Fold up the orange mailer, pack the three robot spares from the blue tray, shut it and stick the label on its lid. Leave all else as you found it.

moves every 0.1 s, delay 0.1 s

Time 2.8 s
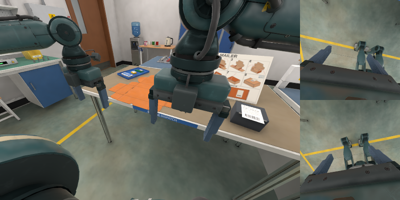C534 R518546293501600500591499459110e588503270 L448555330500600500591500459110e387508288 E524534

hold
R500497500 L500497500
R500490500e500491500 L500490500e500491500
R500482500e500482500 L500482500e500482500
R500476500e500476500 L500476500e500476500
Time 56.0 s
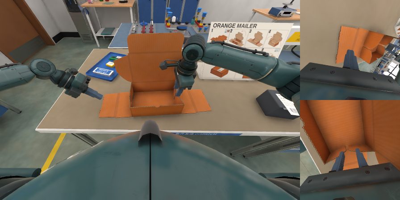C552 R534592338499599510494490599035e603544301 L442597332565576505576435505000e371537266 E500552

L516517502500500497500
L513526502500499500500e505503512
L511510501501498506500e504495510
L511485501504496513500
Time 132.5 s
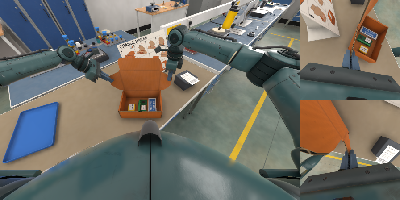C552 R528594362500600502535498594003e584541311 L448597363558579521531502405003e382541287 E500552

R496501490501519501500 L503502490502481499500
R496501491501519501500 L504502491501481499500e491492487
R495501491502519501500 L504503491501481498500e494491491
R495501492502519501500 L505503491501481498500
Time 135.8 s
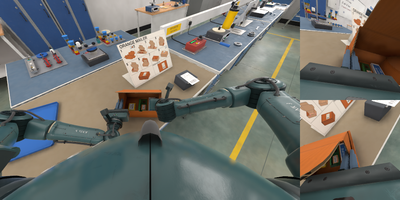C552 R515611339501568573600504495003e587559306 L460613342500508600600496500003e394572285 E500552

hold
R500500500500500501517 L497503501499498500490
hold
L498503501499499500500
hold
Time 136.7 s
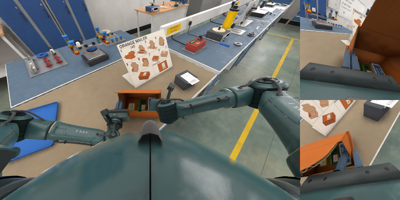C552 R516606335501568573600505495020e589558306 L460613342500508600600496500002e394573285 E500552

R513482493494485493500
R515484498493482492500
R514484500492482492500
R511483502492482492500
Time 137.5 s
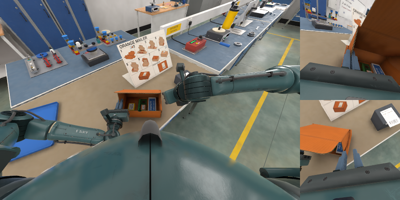C552 R524590331486582556592489538020e606537299 L460613342500508600600496500002e394573285 E500552

R496479509492483492500
R495480509492483492500
R494483508493482493504 L497502501
R491488507493482493500
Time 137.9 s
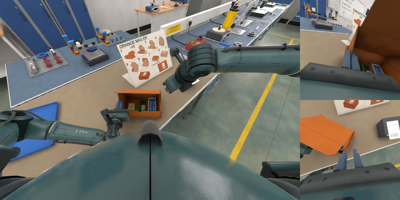C552 R523581335483589543578485561020e606528299 L460613342500508600600496500002e394573285 E500552

R486493506493482492510
R482498505493482492500
R479502504493482493509
R478505503493483493500
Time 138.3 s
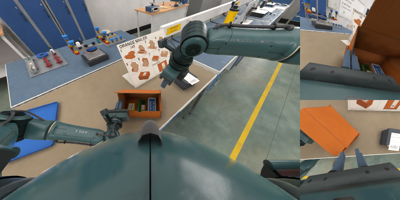C552 R517578338484594529557485581032e599525304 L460613342500508600600496500002e394573285 E500552

R477506503493483492508e469495515
R477505503493483492500
R477504504493482493509
R478505503492482493500
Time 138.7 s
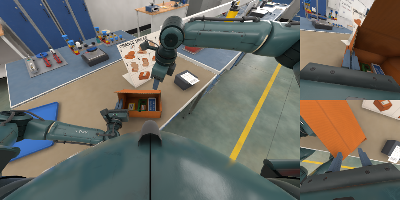C552 R508579339489598515534490593049e586524310 L460613342500508600600496500002e394572285 E500552

R478505503493483493509
R477505503493483493500
R482510499496486494500
R491517490500493497500
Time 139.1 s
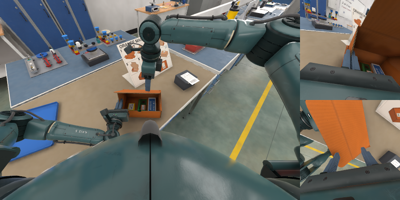C552 R499581341497600502509498600066e571525314 L460613342500508600600496500002e394572285 E500552

R498522485505499499500
R500523488508500500500
R501523493510500500500
R501523499511500500500e502503500
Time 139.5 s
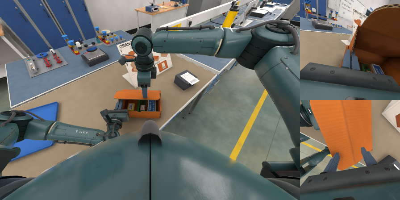C552 R496589336500600507502493600066e569528315 L460613342500507600600496500002e394573285 E500552

R501522504511501500500 L499501501
R501519508511501499500
R501517510510500499500
R501514512509500500500
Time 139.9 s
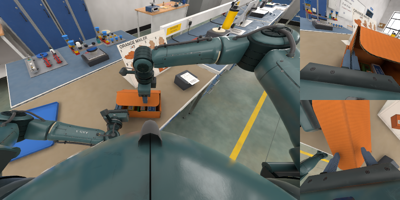C552 R496597337500598521503479598067e569529315 L460614342500507600600496501002e394573285 E500552

R501511512508500500500
R501508512507500500500
R501504506
R501497495503501500500
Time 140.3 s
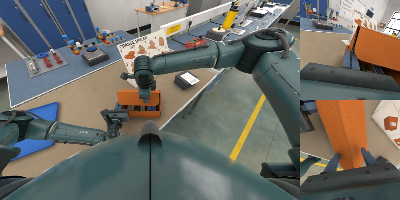C552 R496601341500595532502468595067e568531315 L460614342499507600600496501002e394573285 E500552

R501490488
R501485487
R501487491 L500501500498500500518
R501493496500500500500
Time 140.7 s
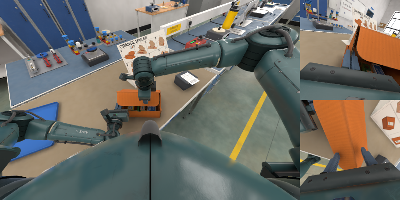C552 R496597337501594534502466594066e569528315 L460614342499508600600497501002e394573285 E500552

R500498499
hold
L500498489
L499497468
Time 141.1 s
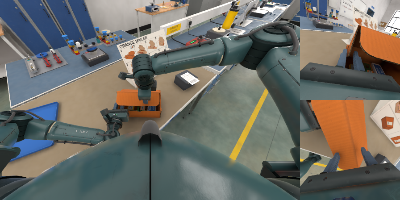C552 R497595336501594534502466594066e569527315 L460614342499509600600497501020e394573285 E500552

R500503498500500500503 L494496459497500500500e490501487
R500507495 L486496469492500500500e482489488
R500508494 L478495485487501500500
L472495497483501501500
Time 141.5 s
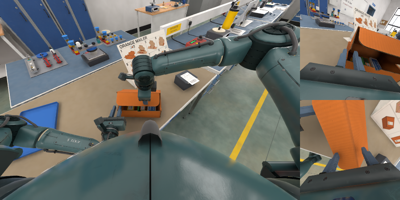C552 R497596335501594534502466594069e569528315 L457612329499515599600496501020e389572280 E500552

L470494503481501501500
L471495506481501500500
R500501500 L475497509481501500505
L481499515481501500500
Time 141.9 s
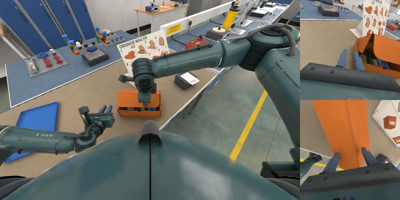C552 R496597334501594534502466594069e569528315 L445610329500540592600498501020e377557271 E500552

L488501522481501501512
L494502528480501501500e501479513
L498503531480501500508e508482522
L499504531480501500500
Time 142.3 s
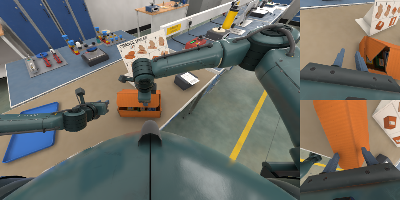C552 R497597334501594534502466594069e569528315 L439610338500563577600499500033e373547271 E500552

L499505531480501500508
L499505531480501500500
L499504531480501501507
L499504531480501501500
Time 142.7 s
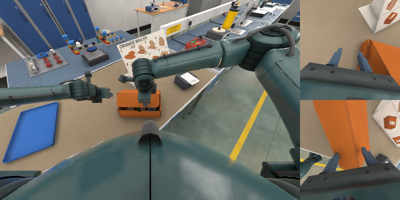C552 R496598334501594534502466594070e569529315 L438612351501582557600499499049e378541281 E500552

L498504531480501500508
L499504532481501500500
L502504530481501500508e536498535
L508506527482501501500
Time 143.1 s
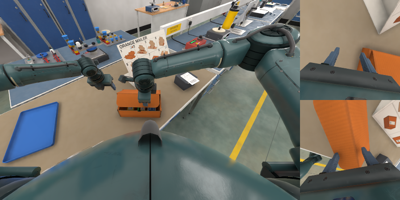C552 R496598334501594534502466594070e569529315 L437614365501595531600500498064e389538294 E500552

L520509522485500500507
L537514513489500500500
L547517507492500500507
L551517505494500501500
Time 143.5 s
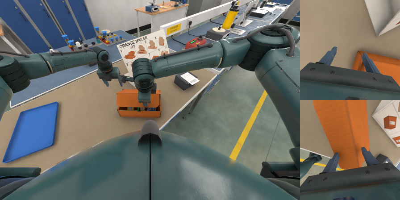C552 R497597334501594534502466594070e569528315 L446617374501600509600499498079e407541307 E500552

L547516503495500501504
L541513499495500500500e540508510
L530510493
L520507487499500500500
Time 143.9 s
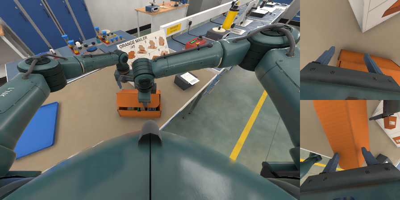C552 R496597334501594534502466594070e569528315 L465624375500600501600500497090e426546314 E500552

L511505487
L504502493
hold
hold
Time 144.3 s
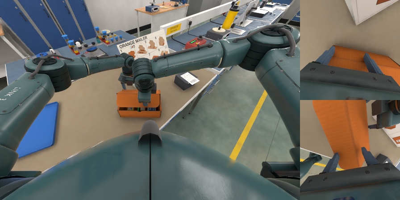C552 R497597334501594534502466594070e569528315 L471625371500600500600500497090e428547314 E500552

hold
R497505506502500500500
R495510511504500500496
R496514512505500500500e494503501
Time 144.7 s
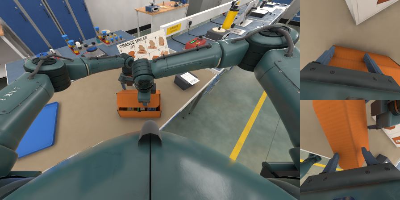C552 R496599335501594535502465594070e569529315 L471625371500600500600500498090e427547314 E500552

R498514510505500500500
R500513509506500500497
R500512509506500500500
R500511508505500500497
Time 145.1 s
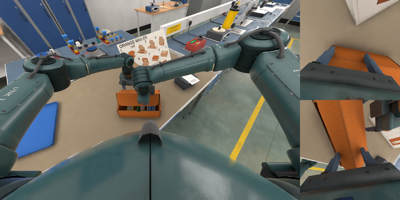C552 R495603339501591542502458591063e566530315 L471625370500600500600500498090e427546314 E500552

R500510507505500500500
R501511504506501500497
R501512501507501500500
R501514498507500500497
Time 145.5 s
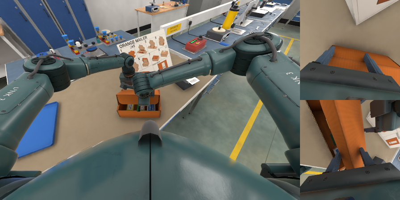C552 R495607341501587549502451587058e565532316 L471625371500600500600500498090e427546314 E500552

R500515498505500500500
R500515498503500500497
R500513498501500500504
R501509495493500500500
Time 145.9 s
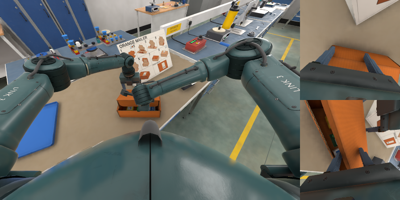C552 R495612340501583555502444583054e563536316 L471625371500600500600500498090e427546314 E500552

R501504492485500500518
R500501490480501501500
R500501489480500501508
R500505489484500501500e503502499
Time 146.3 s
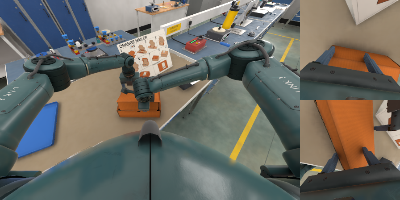C552 R495613337501593538503462593078e565537316 L471625370500600500600500498090e427546314 E500552

R499510491490500501500e500504500
R499515493494500500500
R500518495
R500515497
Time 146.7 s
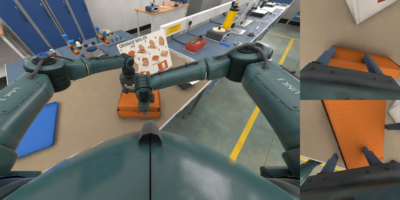C552 R495617334500597526503474597078e566538315 L471625370500600500600500497090e427547314 E500552

R500515498
R500511499
R500506499
hold
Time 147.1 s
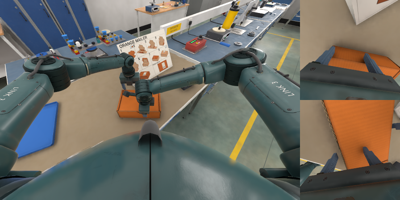C552 R495622334500597526502474597078e565541315 L471625370500600500600500497090e427546314 E500552

hold
R509482503503500500460 L498487504500503500500
R521465507506500500460 L496476508500507500500
R536465513508500500460 L494475507500512500500
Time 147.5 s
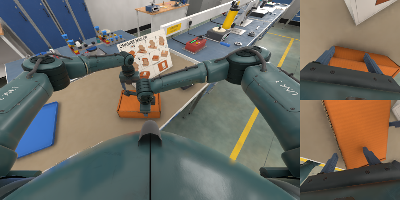C552 R498617334500596529502471596073e566540315 L471622371500600500600500495090e427546314 E500552

R547480516509500500462e545482490 L495485501500516500460
R553491518509501500500e548485486 L494489499500519500460
R554494518508501500500 L493488498501519500460
R554495518508500499500 L492488497501519500460
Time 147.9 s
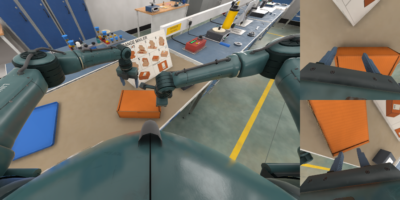C552 R517610341500592540503460591037e584532311 L468615372500600500596500471074e425542314 E500552

R554495518508500499500 L492489496500519500460
R554495518508500500500 L492489496500519501460e491491498
R553495519508500500500 L492489495500519500460e489491497
R549496521510498500500e535497470 L491491494500519500460e489492496
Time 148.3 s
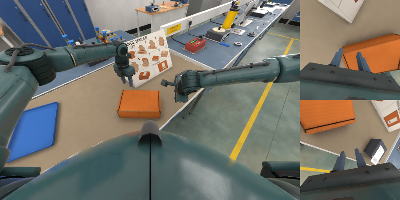C552 R540607348500586550503450586030e603530301 L465610371500600500584500446038e420539313 E500552

R543498523512496501500 L490492494500519500467
R536498524513492503500 L490493494500519500500
R532500523514489504500 L490494493500519500500
R530500524515488505500 L489494492500518500500
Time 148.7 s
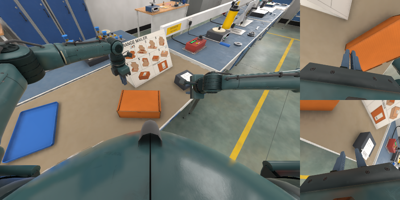C552 R557606357493577564497436577030e617531289 L461607368500600500566500425002e415537311 E500552

R529500525516488505500 L489494491500518500500
R528499525516488504500 L489495491500519500500
R527500524516488504500 L489496491501519500500
R523501522515489505500 L489496492501517500500
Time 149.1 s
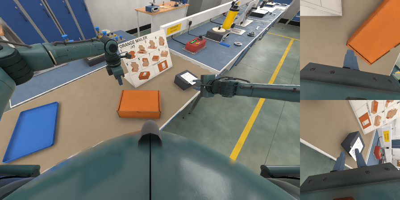C552 R569606367476560577489420559030e625536277 L456605364500600500543500410000e409536309 E500552

R520503519514489505500 L490496492500516500500
R516505516512490504500 L492497493500514501500e491494496
R513508513510492502500 L493498494500512500500
R511510512508494502500 L494498495500511500500
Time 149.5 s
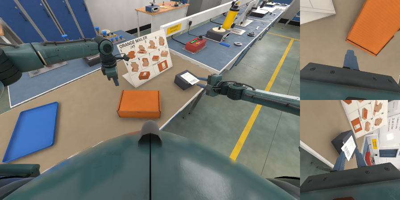C552 R577608375461544581487410542030e627549270 L453603361500600500522500403000e404534306 E500552

R511511511508494502500 L494498496500510500500
R510518513511492503500 L493497494500512500500
R510527513513491504500 L491496492500516500500
R507523508510493504500 L492497494500512500500
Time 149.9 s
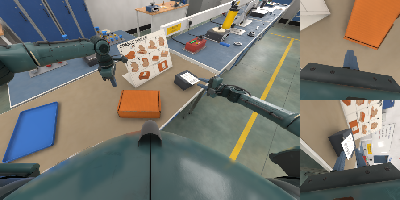C552 R581615380450531581485405528030e622567267 L450602359500600500505500400000e401533304 E500552

R503509503 L496499498500505500500
R501500501502500500500
hold
hold
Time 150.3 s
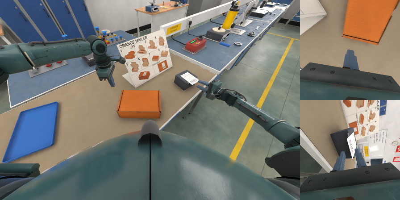C552 R582619381446524581487403520030e616577268 L448602358500600500497500400000e399533302 E500552

R494500507500500500496
R490501513500501500500
R487502516500501500496
R489502515500501500496
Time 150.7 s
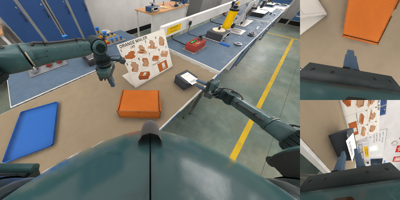C552 R580620385447524581487403520025e614578270 L448602358500600500497500400000e399533302 E500552

R492501510500500500496
R497500504500500500496
hold
R500500499500500500496
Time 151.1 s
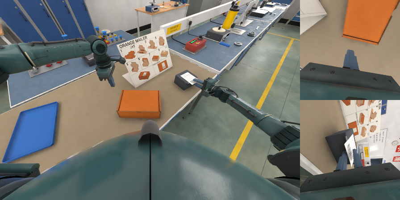C552 R577620388447524581487403520018e611579274 L448602358500600500497500400000e399533302 E500552

hold
R500500500500500500496
hold
R500500500500500500497
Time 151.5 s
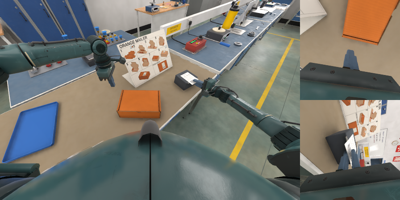C552 R577620388447524581487403520010e611579274 L448602358500600500497500400000e399533302 E500552

R500500500
R500500500500500500497
hold
R500501499
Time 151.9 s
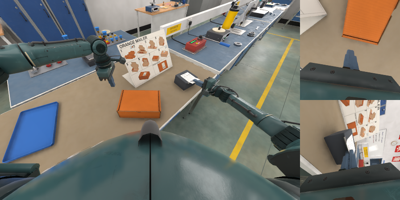C552 R577619388447523581487403519000e611579274 L448602358500600500497500400000e399533303 E500552

R498482497
R493460494499501500500
R482450490499504500500
R471457485499507500500
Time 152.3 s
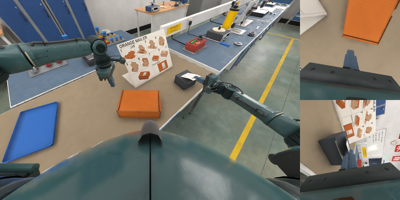C552 R575609386448524582487403520000e615574272 L448602358500600500497500400000e399533302 E500552

R465467478499509500500
R464476469499510500500
R465486461499509500500
R467494457499509500500
